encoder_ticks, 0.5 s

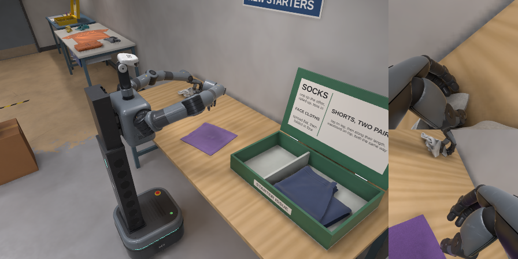R joints -67 146 69 94 -51 39 161, 543 -72 195, 0 0 -100, 64 76 0, 32, tips 17 23 124, 26 71 125, 6 71 125, -15 71 121. L joints 76 52 -97 39 113 -29 0, 783 456 26, 9 0 -100, -100 -3 -9, 34, tips 17 -22 123, 26 -71 124, 6 -72 124, -15 -72 121. Torso joints 570. Base. Camera -310 -1376 1076, 40 72 -56, 85 -52 -6
1284,3714,2829,3119,1469,2491,3884,32,17,23,124,26,71,125,6,71,125,-15,71,121,2916,2637,939,2490,3332,1718,2049,34,17,-22,123,26,-71,124,6,-72,124,-15,-72,121,570,0,0,2048

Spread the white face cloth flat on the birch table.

1284,3714,2829,3119,1469,2491,3885,32,16,22,124,26,71,124,6,71,124,-15,71,121,2907,2625,952,2469,3333,1714,2030,34,17,-22,123,26,-72,124,6,-72,124,-15,-72,121,570,0,0,2048
